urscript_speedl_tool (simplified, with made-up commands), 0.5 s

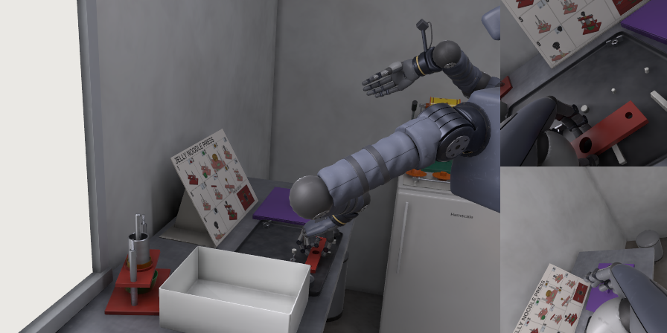R 357 207 1540, -92 38 -6, 6 30 95, 96, tips 15 -12 123, 21 106 124, 4 106 125, -13 107 122, -28 104 102. L 217 683 1385, 4 99 10, 95 -1 -32, 28, tips 15 -26 124, 24 -69 125, 6 -69 125, -10 -40 63, -21 -39 57. Base. Camera 711, 1 30 95, 100 -4 0

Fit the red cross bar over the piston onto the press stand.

right: speedl(in_tool([0.000, 0.000, 0.000, 0.00, 0.00, 0.00]), a=5)
right: rq_move(0)
right: set_thumb([0.000, 0.000, 0.000])
right: set_index([0.000, 0.000, 0.000])
right: set_middle([0.000, 0.000, 0.000])
right: set_ring([0.000, 0.000, 0.000])
right: set_little([0.000, 0.000, 0.000])
left: speedl(in_tool([0.001, -0.001, -0.025, 0.00, 0.00, 0.00]), a=5)
left: rq_move(221)
left: set_thumb([0.000, 0.000, 0.000])
left: set_index([0.000, 0.000, 0.000])
left: set_middle([0.000, 0.000, 0.000])
left: set_ring([0.000, -0.001, -0.008])
left: set_little([-0.001, -0.001, -0.005])
set_base([0.000, 0.000, 0.000])
